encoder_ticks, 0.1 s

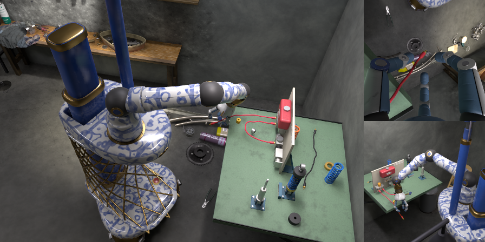R joints -30 76 45 80 144 -58 102, 251 430 668, -37 -10 -92, -87 40 30, 45, tips 0 -30 146, 26 15 147, -27 15 147. Torso joints 475. Base. Camera 743 -520 1923, -38 51 -77, 80 60 0
1703,2913,2565,2960,3682,1388,3207,45,0,-30,146,26,15,147,-27,15,147,475,0,0,2048

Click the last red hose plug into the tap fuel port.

1700,2917,2565,2954,3682,1385,3205,44,0,-29,146,25,14,147,-26,15,147,475,0,0,2048
